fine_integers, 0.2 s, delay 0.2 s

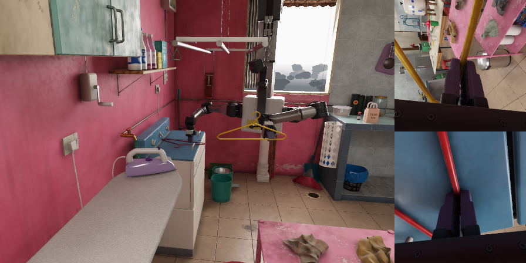R 131 -565 12, 0 0 -100, -100 -6 0, 6. L 590 133 243, 85 37 -38, -35 -15 -93, 6. Base. Camera 2154 280 683, -90 -35 -26, -36 93 1
13079,-56473,1231,22845,-21532,-21,646,58969,13305,24287,-17033,11183,-7509,646,0,0,0

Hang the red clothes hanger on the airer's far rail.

10957,-55317,6365,22849,-21535,-28,0,58970,13302,24299,-17037,11174,-7524,0,10,1,1
